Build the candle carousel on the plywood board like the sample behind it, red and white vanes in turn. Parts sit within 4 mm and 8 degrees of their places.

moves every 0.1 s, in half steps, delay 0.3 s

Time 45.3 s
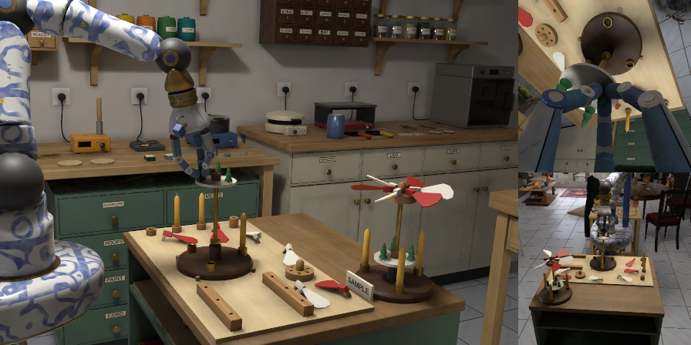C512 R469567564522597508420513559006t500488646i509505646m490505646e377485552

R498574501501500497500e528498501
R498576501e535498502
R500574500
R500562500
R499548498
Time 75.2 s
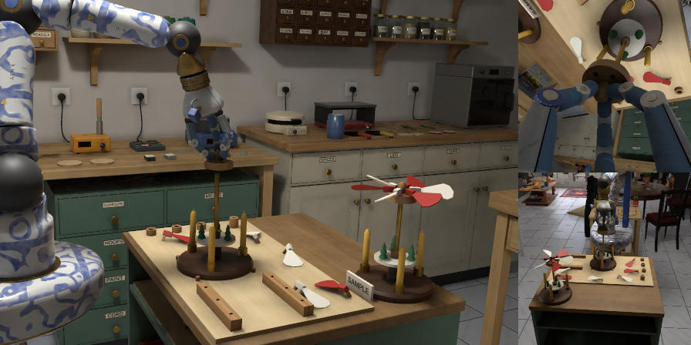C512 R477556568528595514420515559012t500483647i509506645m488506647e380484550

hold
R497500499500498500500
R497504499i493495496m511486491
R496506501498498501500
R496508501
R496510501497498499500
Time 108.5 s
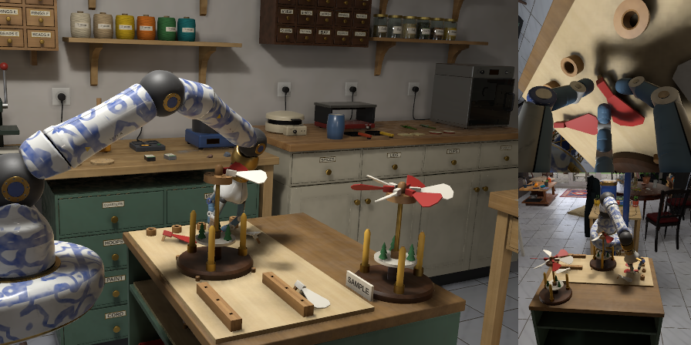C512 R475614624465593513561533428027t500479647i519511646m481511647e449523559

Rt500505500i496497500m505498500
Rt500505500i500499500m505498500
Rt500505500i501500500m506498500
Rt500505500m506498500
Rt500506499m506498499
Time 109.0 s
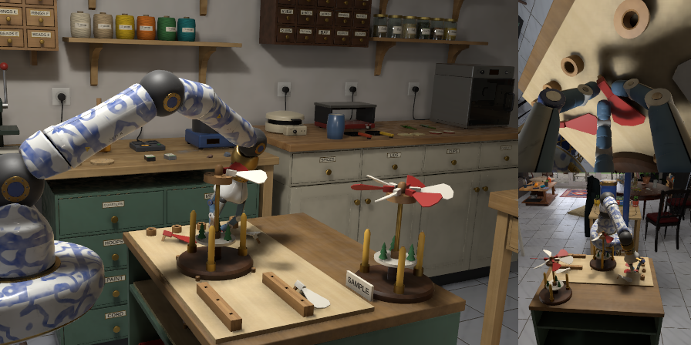C512 R475614624465593513561533428017t500486647i515509647m485508647e449523559

Rt500506499m507497499
Rt500505500m507498499
Rm506498499
Rt500504497i492495496m507497495
Rt500512492i481489490m517492488
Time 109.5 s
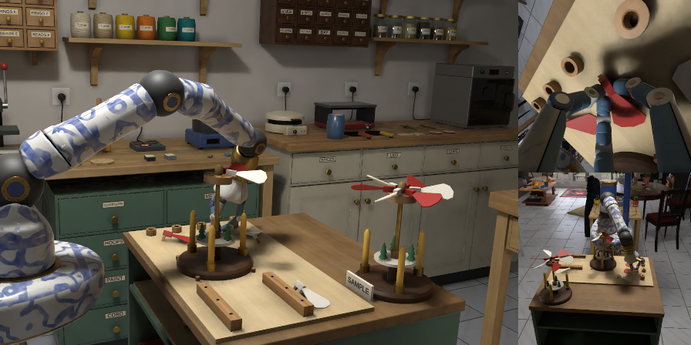C512 R474614624465593513561533428009t500493647i518510648m491504648e449523559

Rt500519487i473485483m525487480
Rt500518489i476486485m523488483
Rt500513492i481489489m518490488
hold
hold
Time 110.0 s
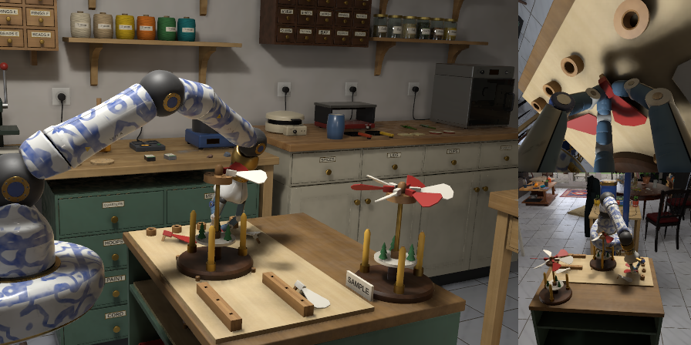C512 R475614624465593513562533428004t500495646i515509646m494503646e449523559

R500484500
R499462498
R494430483499498498500
R488404468499496496500e474438463
R481390454499496496500t500515491i481487489m519490487
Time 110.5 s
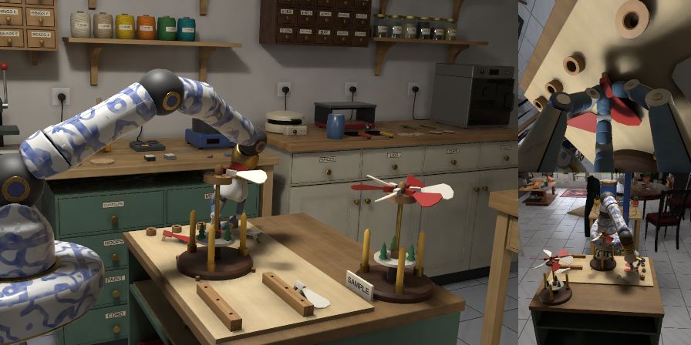C512 R475610624465593513561533428004t500494646i514510646m494502646e448521559

R480388445500496494500t500517489i479486486m521489484
R478388440500496494500t500519488i477485484m523488482
R476388440498496494500t500520487i476484483m524487480
R480390437498496494500
R482392432497494492500
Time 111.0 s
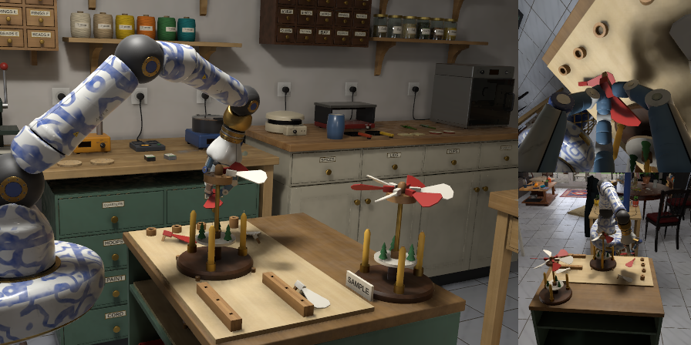C512 R470582611470595512565529430003t500494646i514510646m494502646e436501546

R487400422497494491500
R492410412496494489500
R500430398495492487500
R511452388494490483500
R528474382494488479500
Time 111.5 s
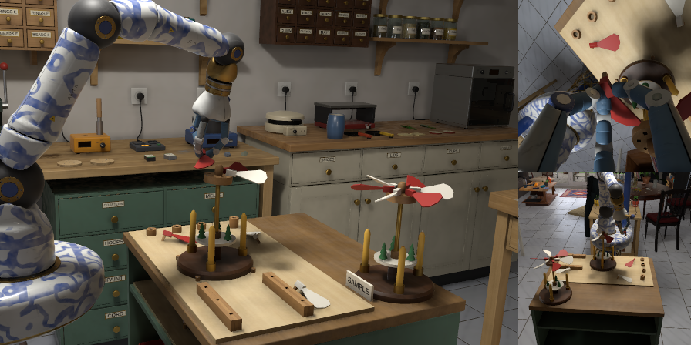C512 R466555591479597509571522433003t500494646i514509646m494502645e417487534

R545492388494486477500
R562518418491484476500
R570540453491484474500
R548544481
R519538493497498492500
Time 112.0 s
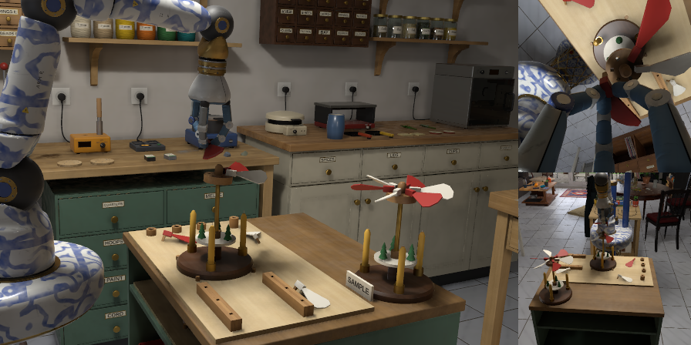C512 R475550564497600504581505441003t500494646i514509646m494502645e404481526

R504522499t500517489i479486486m521489484
Rt500514492i483488490m517491488
hold
R500500500
R500500500498498501500
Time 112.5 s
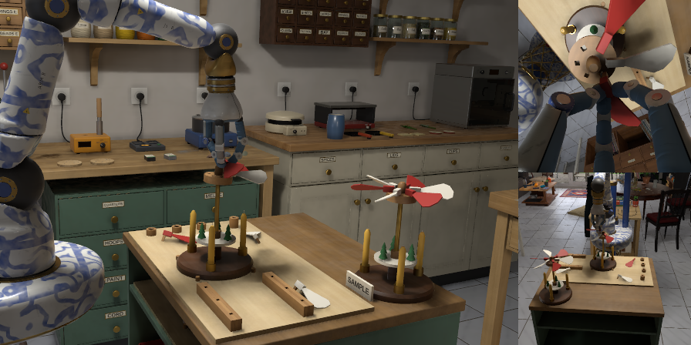C512 R481558561505600501583497444003t500494646i514510646m494502645e406482526

R500502500495496504500
R502504499493492509500
R504506501486486515500
R503508501481484518500
R503510501486488514500
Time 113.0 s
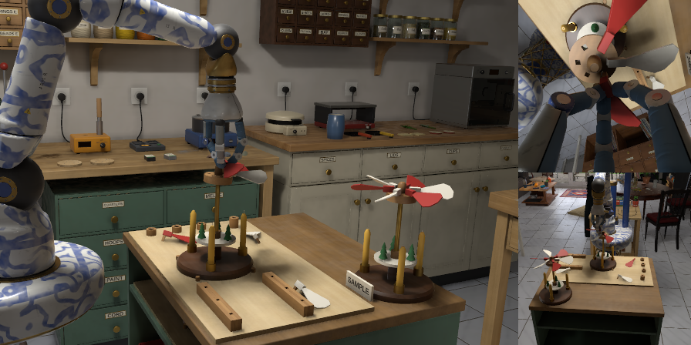C512 R481558561502600498585498447003t500494646i514510646m494502646e409483527

R500510500492492507500
R497510499
R498510501500500500500
R500510500
R499510498
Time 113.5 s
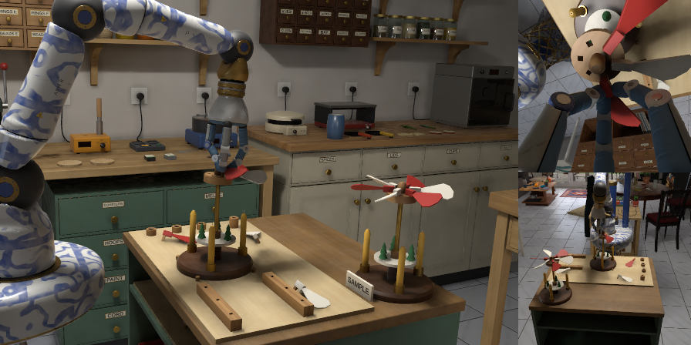C512 R481560561492599487589501455003t500494646i514510646m494502646e417486530

R499510498500502500500
R499510498
R500508500
R500504500
hold
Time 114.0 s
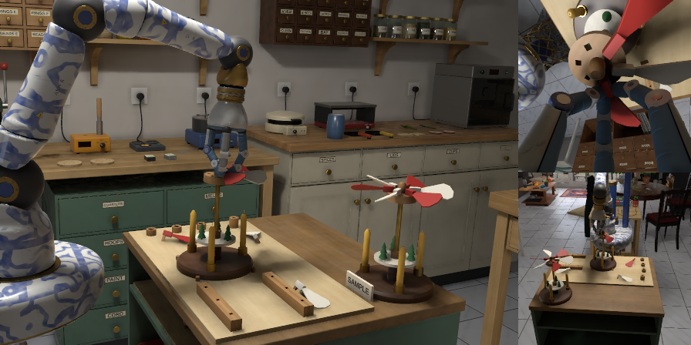C512 R481563561492599488589501454003t500494646i514510646m494502646e417486530

Rt500516490i480487487m520490485
R498502501t500518488i478485485m522489483
Rt500520487i476484483m524487481
hold
R500502500t500512493i485490491m515492490
Rt500502499i497498499m503499499
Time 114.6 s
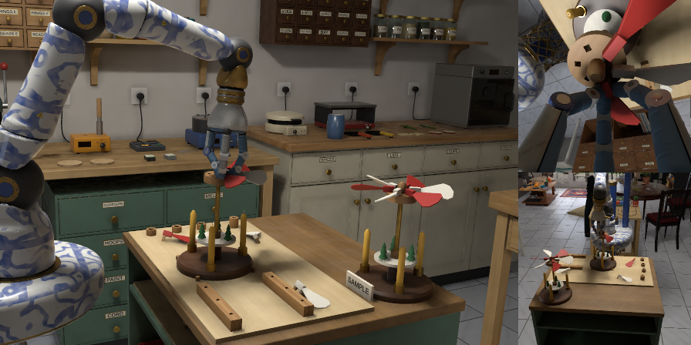C512 R481564561492599488589501454003t500494646i514510646m494502645e417486530

Rt500499500i501500500m499500500
Rt500498500i501500500m499501500
Rt500498500i501501500m499501500
Rt500497500i501501500m499501500
Rt500489501i506503500m493504500
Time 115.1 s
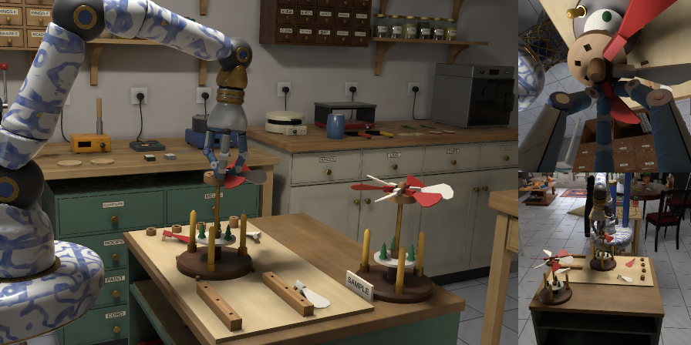C512 R481564561493599488589501454007t500493646i516511646m492503646e417486530

Rt500487501i506503500m493505500
Rt500487501i504501500m494505500
Rt500489501i500499500m496504500
Rt500490501i499499500m496504500
R504500499i498498500
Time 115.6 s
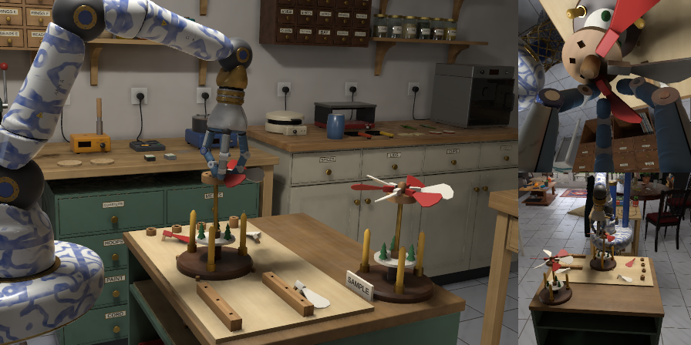C512 R481564561492599488589501454023t500483645i521513646m485507646e417486530

R508496497t500495502i498498500m498503501
R508490497t500498502i497498500
R504488499t500502501m501500500
R501492497t500506500
R499496498t500506499m502499500
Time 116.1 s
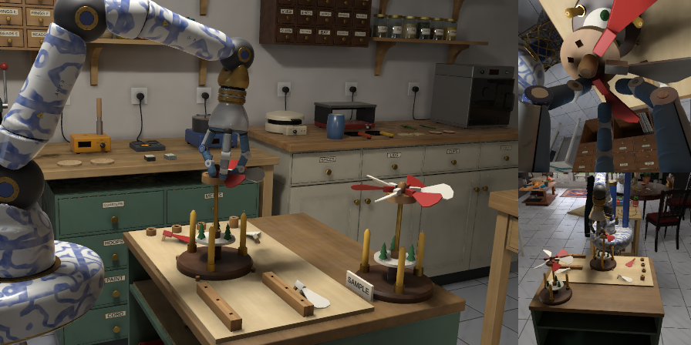C512 R482563560492599488589501454031t500473647i519511646m481511647e417486530

Rm501499500
hold
R500496500
R502482499
R514472497499498503500t500497500i502501500m498501500
R540470492494494506500e547522502
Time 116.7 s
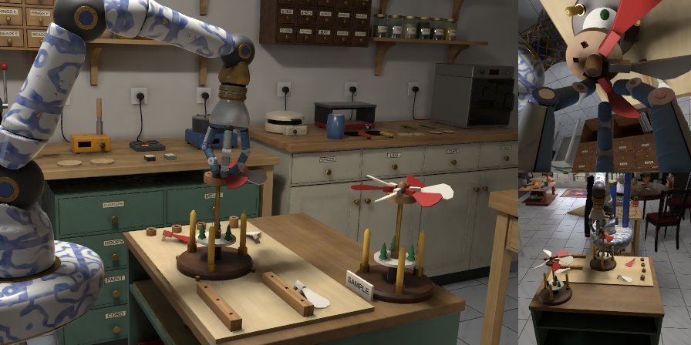C512 R482562560492599488589501454025t500480647i518510646m483510647e417486529

R570482488491492510500t500497500i503502500m497501500
R596504484489490510500i502501500m498501500
R601532481489488510500
R592560473490490508500
R579578465493494505500
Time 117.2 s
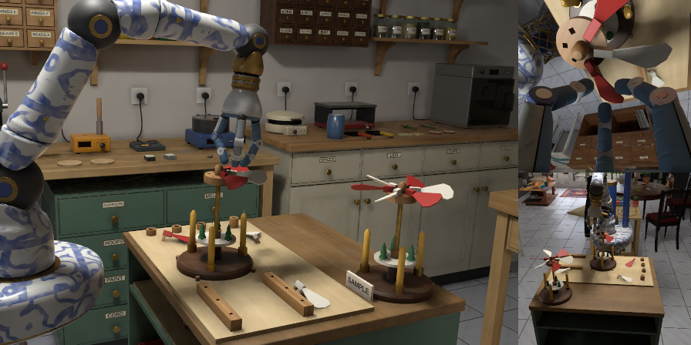C512 R493556558488598483591504458030t500476647i520512646m480511647e432494532

R566588459495496504500
R559594457497496503500
R555596457496496501500
R550596456496496501500
R548596457
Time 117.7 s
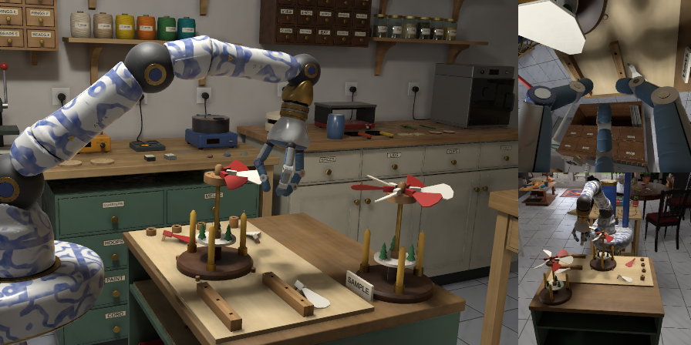C512 R514574549482595476593508464032t500476647i521512646m479512647e452514534

R543588461498496501500
R532564470
R519542481
R509518490
hold
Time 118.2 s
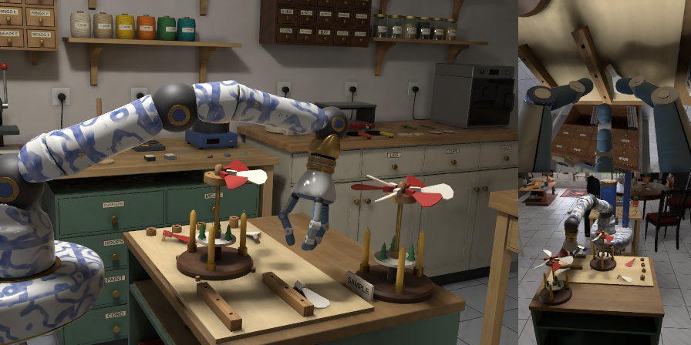C512 R527598539480594473594510466032t500476647i521512646m479512647e462531533

hold
hold
hold
R488524491497500499500
R480548480497502499500e494478477
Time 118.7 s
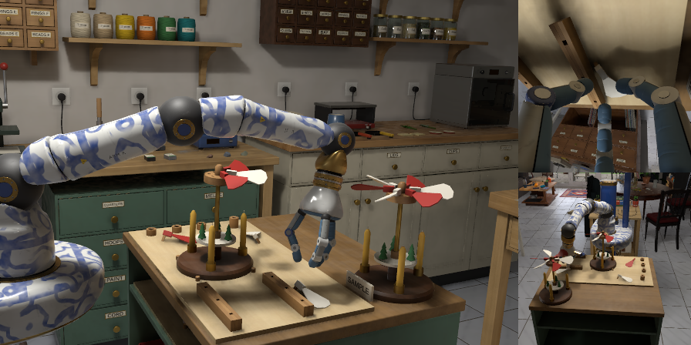C512 R529601537481594473594510467032t500476647i521512646m479512647e463533533

R479554478
R488546483
R494526494
R497508499
hold
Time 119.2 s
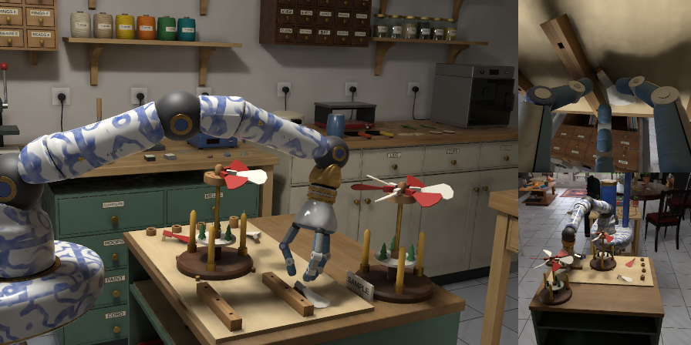C512 R525611533481594472594509466032t500476647i521512646m479512647e462530529

Rt500501501i498499500m502499500
Rt500503501i496498500m504497500
Rt500503501
R499500498t500504500i496498500m504497500
Rt500505500i496498500m505498500
Rt500505500i496497500m505498500
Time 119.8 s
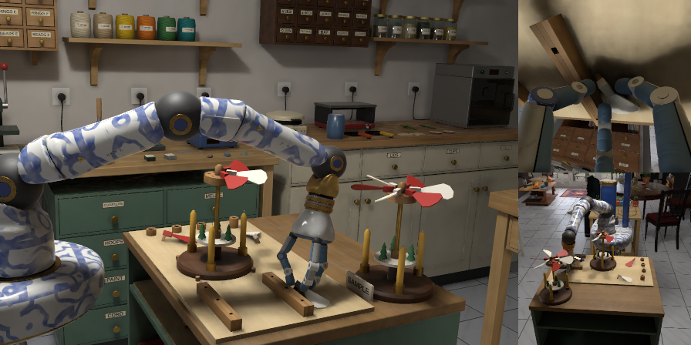C512 R525613533481594472594509466025t500480647i518511647m482510647e462530529

Rt500505500i496497500m505498500
Rt500501500i498499500m505497500
Ri500500499m505497500
Rt500505498i493496497m505497497
Rt500514493i483490490m514492490
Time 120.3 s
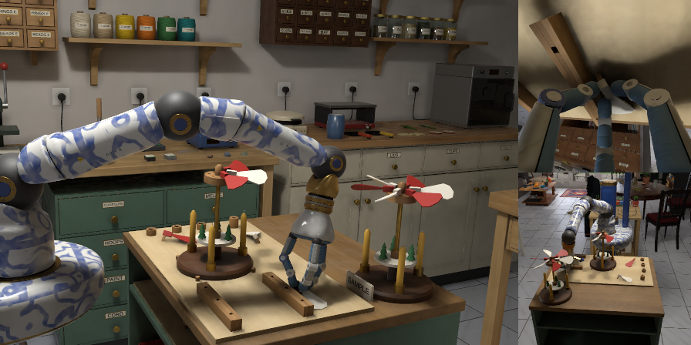C512 R525613532481594472594509466014t500486647i514508647m488507647e462530529

Rt500520489i474485483m522488483
Rt500519488i472484480m523488482
Rt500514492i474485482m517494490
Rt500510494i477486485m513497493
Rt500509495i479487486m512498494
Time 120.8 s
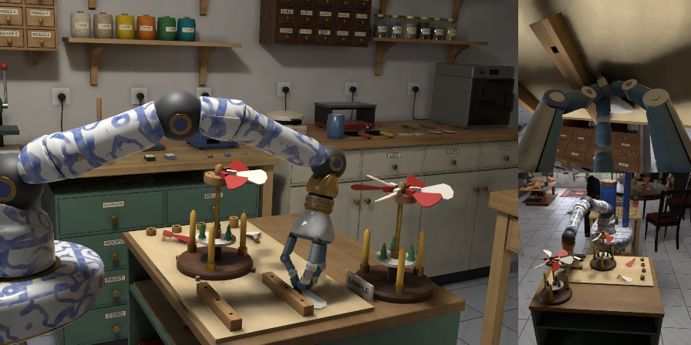C512 R525613532481594472594509466004t500492645i513508646m493502643e462530529

Rm513499494
R500498500i478486486
R500484500
R498466501
R484438497497504497500t501510495i478486485m513500494
R471412496496510495500
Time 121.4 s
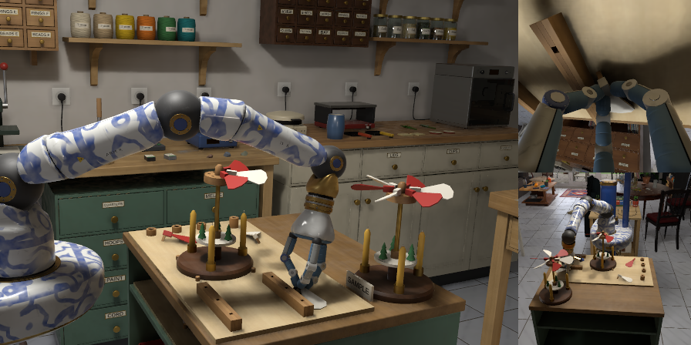C512 R525612532481594472594509466004t500491645i513508647m494502644e462529529

R455396493496516495500t501512493i477486484
R443394491494520494500t501515491i479483483m511495492
R440394492494522494500t501517490i478481482m514494491
R439392494494522494500t501518489i478480480m514493489
R438394499493524492500t501517489m514493490
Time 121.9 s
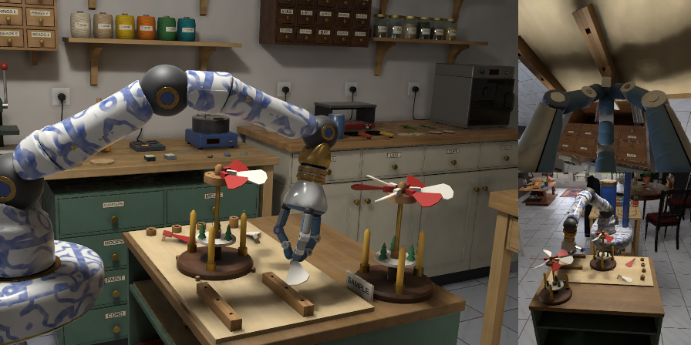C512 R517592531483594471591504458002t500491645i510508645m497504643e451511528

R435396508490530491500t501517489e430442500
R434402528489536487500t501517489i477479480m513493491e432452507
R435410545488542483500t501517489e436460517
R434424566487548481500t501518489i477479479m512493491e445470524
R434440583486554478500t501518489
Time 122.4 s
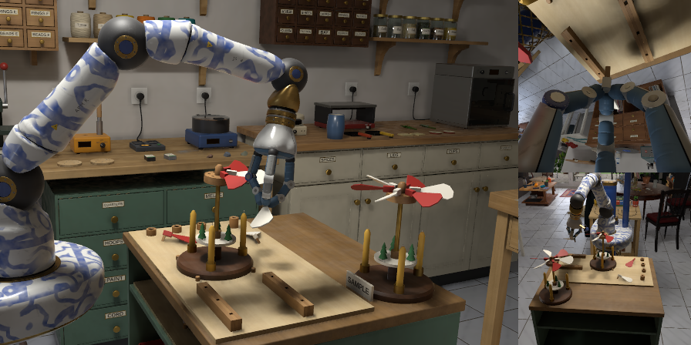C512 R500564532485594468578491438002t500491645i510508645m497504643e432493528

R431466593487558475500t501518489i478478479
R429488593487558475500t501518489m511493492
R436514582487552477500t501518489
R449534565491540482500t501518489
R471540538496524489500t502518489m510494493
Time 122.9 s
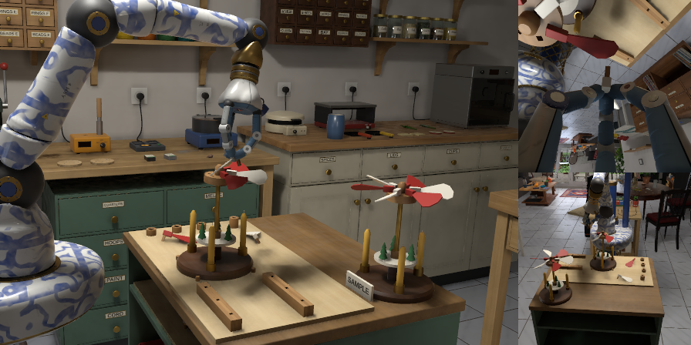C512 R483549552489592463537469412001t500491645i510508645m497504643e419487536

R490534512t502518489
R500520500t502518489m509494493
Rt502518489i478477479
Rt502518489i479477480m509494494
Rt502518489m508494494
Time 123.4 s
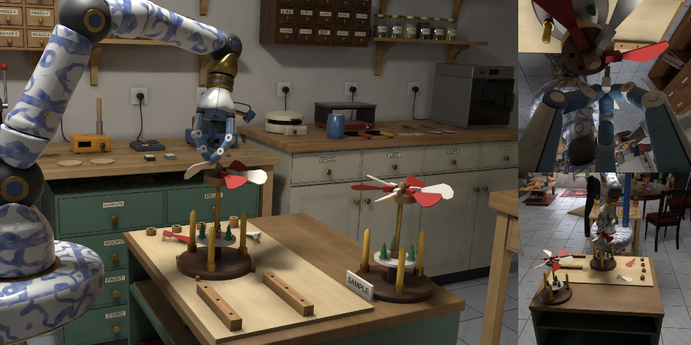C512 R474557563491591460510461408001t500491645i510508645m497504643e417487539

R499498498t502518489
R497488492504502499500t502518489i479477479m507494495
R494480479508506497500t502518489
R489502440523522494500t502518488
R488534400539536490500t502518489i479476479m506495496
